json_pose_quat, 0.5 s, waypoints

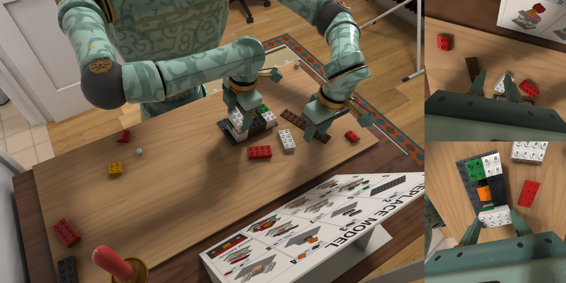R 467 15 867, 0 0 -100, 100 -1 0, 62. L 611 161 869, 0 0 -100, -1 -100 0, 39. Base. Camera 864 -292 1470, -50 28 -82, 49 87 0
{"right": {"position": [0.467, 0.015, 0.867], "rotation": [0.002, -0.709, -0.705, 0.001], "gripper": 0.062}, "left": {"position": [0.611, 0.161, 0.869], "rotation": [0.001, -1.000, 0.003, -0.001], "gripper": 0.039}, "base": [0.000, 0.000, 0.000]}

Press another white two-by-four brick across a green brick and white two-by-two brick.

{"right": {"position": [0.468, 0.014, 0.846], "gripper": 0.052}, "left": {"rotation": [0.001, -1.000, 0.002, -0.001]}}
